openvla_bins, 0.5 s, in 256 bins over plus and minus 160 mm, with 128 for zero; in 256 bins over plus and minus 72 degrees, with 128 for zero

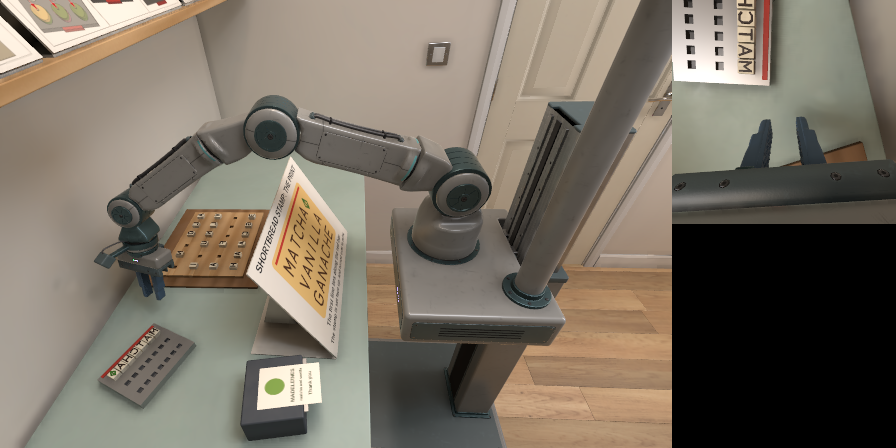R -434 163 827, -4 88 47, -96 -17 23, 26. Base. Camera 710, -3 -77 -64

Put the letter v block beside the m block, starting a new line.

143 62 206 135 122 121 60 128 128 128
